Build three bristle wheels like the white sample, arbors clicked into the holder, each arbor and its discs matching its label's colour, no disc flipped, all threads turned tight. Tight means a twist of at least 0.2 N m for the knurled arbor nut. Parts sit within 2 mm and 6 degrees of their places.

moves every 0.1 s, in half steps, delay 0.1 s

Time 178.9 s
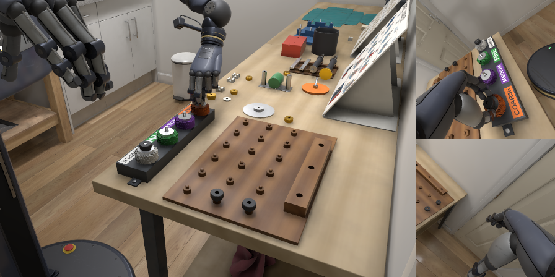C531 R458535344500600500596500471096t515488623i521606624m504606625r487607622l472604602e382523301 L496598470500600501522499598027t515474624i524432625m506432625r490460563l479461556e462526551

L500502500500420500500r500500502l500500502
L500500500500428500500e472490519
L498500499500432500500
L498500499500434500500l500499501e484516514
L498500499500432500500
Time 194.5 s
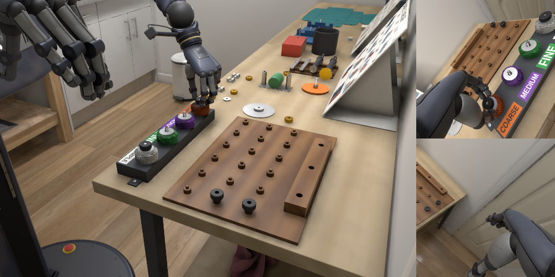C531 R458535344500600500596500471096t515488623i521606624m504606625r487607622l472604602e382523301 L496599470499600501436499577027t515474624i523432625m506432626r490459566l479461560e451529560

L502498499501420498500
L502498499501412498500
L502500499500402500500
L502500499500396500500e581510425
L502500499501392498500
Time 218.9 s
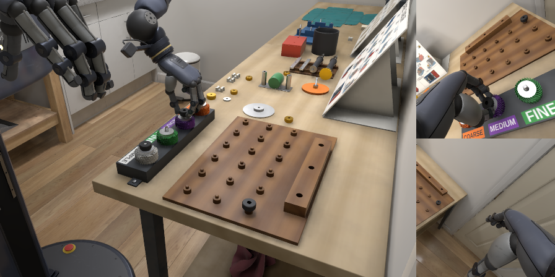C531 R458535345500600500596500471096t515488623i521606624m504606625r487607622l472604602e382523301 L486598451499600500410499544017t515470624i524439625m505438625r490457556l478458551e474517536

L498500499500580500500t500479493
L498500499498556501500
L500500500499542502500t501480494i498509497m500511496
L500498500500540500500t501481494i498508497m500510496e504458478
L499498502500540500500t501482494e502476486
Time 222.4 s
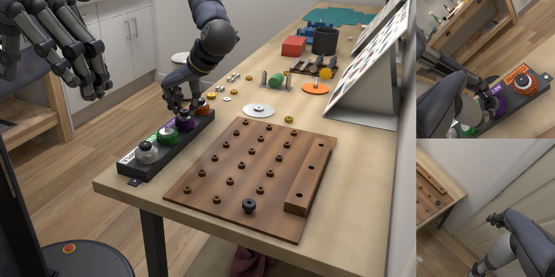C531 R458535344500600500596500471096t515488623i521606624m504606625r487607622l472604602e382523301 L486598451500600500590500456025t515474624i524434626m506434626r490457556l478458551e486524506

L499500502500392500500r500500503e472500586
L498500499498392499500i499499500r500501505l501502505
L500498500498392499500r500503505l501501504e458494592
L499498502500390500500r500502505
L499500502500392500500r500501504l500500502
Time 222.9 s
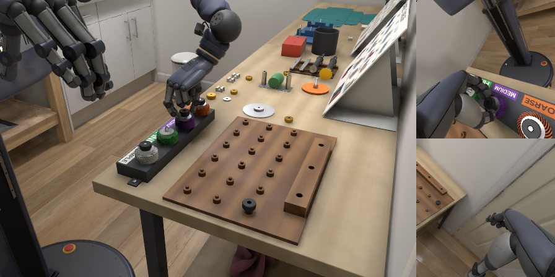C531 R458535344500600500596500471096t515488623i521606624m504606625r487607622l472604602e382523301 L487598451500600500585500553028t515475624i524432626m506432626r490459561l479460555e479524528

L498500501499400498500e452480568
L498500499501410498500r500500502l500500502
L500500500500418500500r500500502
L500500500500430500500l500500502
L498500499498440499500
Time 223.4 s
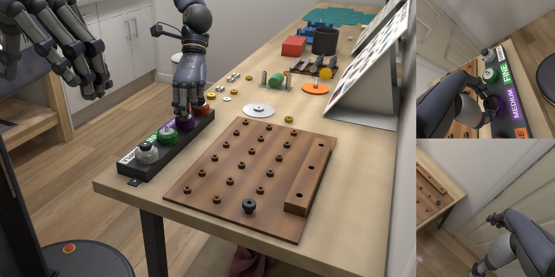C531 R458535344500600500596500471096t515488623i521606624m504606625r487607622l472604602e382523301 L487598451500600501513499599028t515475624i523432626m506432626r490460565l478460558e469519543

L498500499500446500500l501500501e488498515
L498500499500444500500e489528518
L500500500500438500500
L502500501500434500500
L502500501500430500500
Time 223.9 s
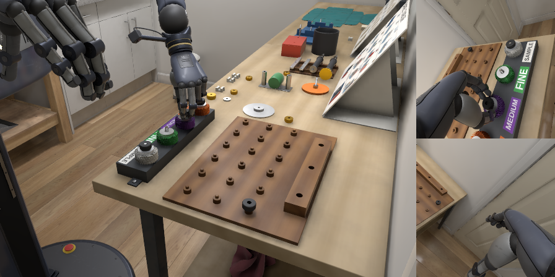C531 R458534344500600500596500471096t515488623i521606624m504606625r487607622l472604602e382523301 L486598451499600500460499592028t515475624i523432626m506432626r490460566l479460559e465520547

L502498499501418498500
L502498499501406498500
L502500499501398498500
L501500498500392500500e566516404
L501500498500390500500
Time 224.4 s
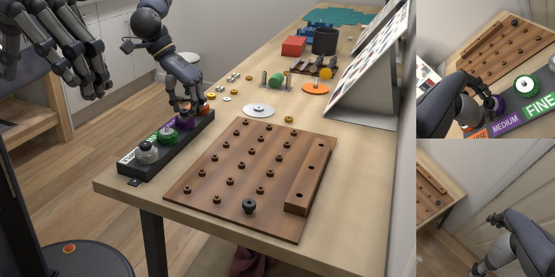C531 R458535344500600500596500471096t515488623i521606624m504606625r487607622l472604602e382523301 L486598452500600500407500537028t515475624i523432626m506432626r490460566l479460559e473528539

L501500498502390499500e556520389
L498502499502390501500e546498386
Re500502500 L498500499502394501500e534462391
L500498500504426501500e519460424
L500498500504468501500
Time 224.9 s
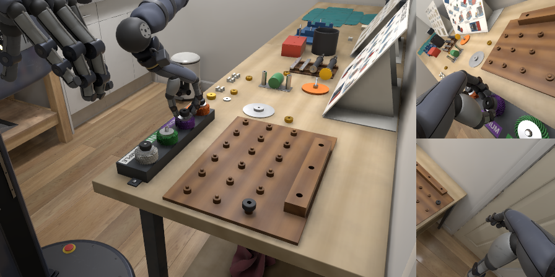C531 R458535344500600500596500471096t515488623i521606624m504606625r487607622l472604602e382523301 L486598451500600499419499442028t515475624i523432626m506432626r490460566l479460559e486528511

hold
hold
hold
hold
L501500498500504500500t500495500i500506500m500506500
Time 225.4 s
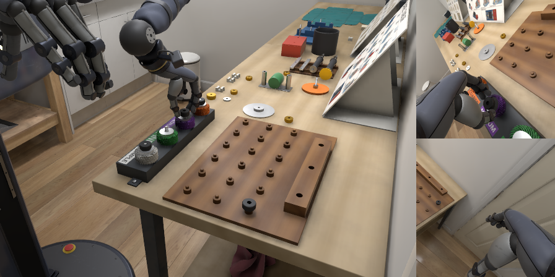C531 R458534345500600500596500471096t515488623i521606624m504606625r487607622l472604602e382523301 L486598451500600500428500431028t515475624i523432626m506432626r490460566l479460559e486526507

L500500500500508500500
L499500502500516500500t500495500i500506500
L499500502500526500500t501494499i500503499m500504498
L500500500500558500500t502482494i499508497m500509495r500500497l500500498e490480537
L500500500500588500500t502475491i498511496m499512495
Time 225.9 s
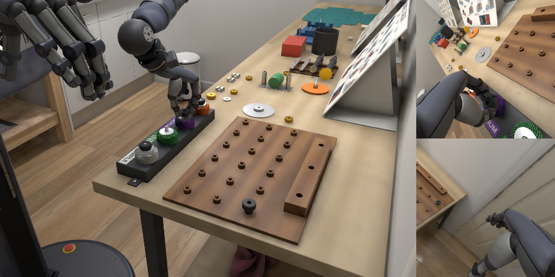C531 R458535344500600500596500471096t515488623i521606624m504606625r487607622l472604602e382523301 L487598451500600500420500440020t516472625i524437626m506436626r490460566l479460559e486525509

L499498502500604500500t500482494i499507498m499508497r500500497l501500497e467470588
L499498502498608499500t500481493i499509497m499510496r500500497
L499500502498608501500t500478493i499511497m500511496r500500497l501500498e442480611
L501500502500606500500t500477492i498512496m500512495r500500497l500500498
L502498501500604500500t500474491i498512496m500513495r500500497l500500498
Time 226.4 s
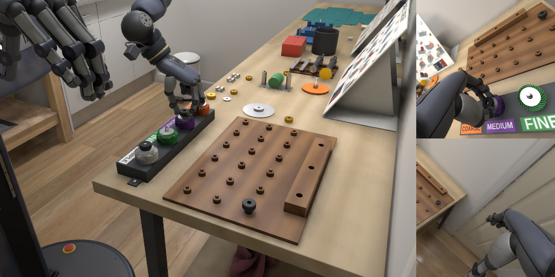C531 R458535344500600500596500471096t515488623i521606624m504606625r487607622l472604602e382523301 L486598451499600500404499527017t516470624i524438625m506437625r490460562l479460556e477518531

L499500502499598502500t500477492i498510496m500511495l500500498e454470556
L502500501498578501500t499479493i498510497m500511496r500499497l500499498
L502498501498556501500t499482494i499509497m500510496l500499498
L502498501498542499500t499484495i499508498m499509497
L502500501500540500500t499486496i499506498m499508497r500499499l500499499
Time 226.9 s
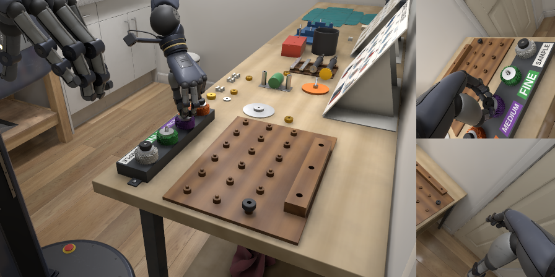C531 R458535344500600500596500471096t515488623i521606624m504606625r487607622l472604602e382523301 L486598451500600500451500587017t516470624i524438625m507437626r490459558l479459552e467511543

L502498501500540500500t499488496i499505498m499507497e504464478
L502500501500538500500t499490497i499505499m500506498r499499499l500499499e502492492
L502500501500538500500t499488496i499505498m500507497r499499499e502522509
L502498501500540500500t499482495i499507498m500509497r500498499e502546517
L502498501500540500500t500478493i498510497m500511496e500560521
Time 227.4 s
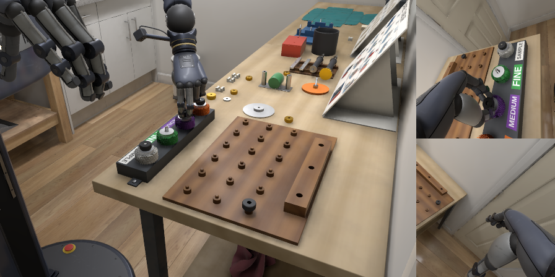C531 R458535344500600500596500471096t515488623i521606624m504606625r487607622l472604602e382523301 L486598451500600500484500599018t516471624i524438625m506437625r490458556l478458551e468507540

L502498501500540500500t500476491i498511496m500512495r500499500
L502500499500546500500t499478492m499511495e506556508
L502500499501568502500t499480493i499509497e519564491
L502498501501592502500m499510496
L502498499499606502500
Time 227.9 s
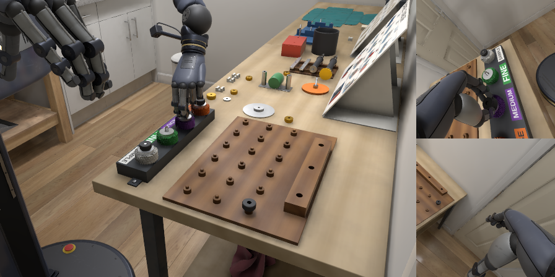C531 R458534344500600500596500471096t515488623i521606624m504606625r487607622l472604602e382523301 L486598451500600501528499596017t516470624i524438625m506437625r490457556l478458551e470521542

L501498498499610502500e550518423
L501498498500610500500
L501498498500610500500e543498410
L501498498500610500500
L501498498502608501500e530494413
